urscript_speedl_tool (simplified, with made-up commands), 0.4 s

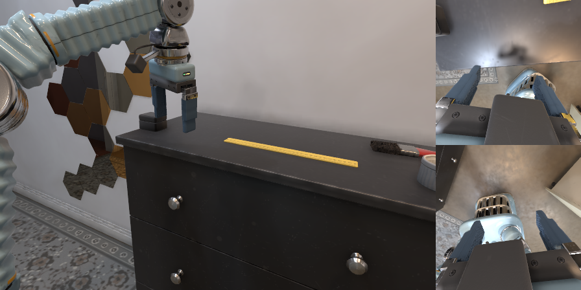R 203 116 -80, 0 100 0, 31 0 -95, 94. L -93 131 545, 0 98 18, 72 12 -69, 94. Camera 1066, 1 33 94, 100 -4 0

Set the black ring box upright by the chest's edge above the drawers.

right: speedl(in_tool([0.000, 0.000, 0.000, 0.00, 0.00, 0.00]), a=5)
right: rq_move(0)
left: speedl(in_tool([0.040, -0.220, 0.047, 0.09, 0.09, -0.37]), a=5)
left: rq_move(0)
